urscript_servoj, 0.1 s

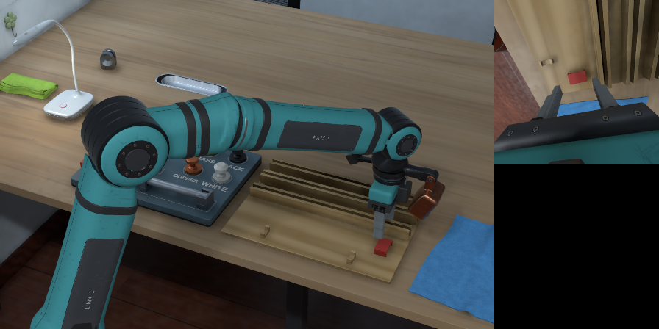R joints 48 15 95 0 70 51, 551 -544 831, 0 1 -100, 99 -16 0, 58. Camera -801 -661 1935, 78 24 -58, 28 -96 -2
servoj([0.8389, 0.2638, 1.6540, 0.0038, 1.2242, 0.8961])
rq_move(120)

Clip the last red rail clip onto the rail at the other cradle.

servoj([0.8432, 0.2736, 1.6614, 0.0003, 1.2042, 0.8944])
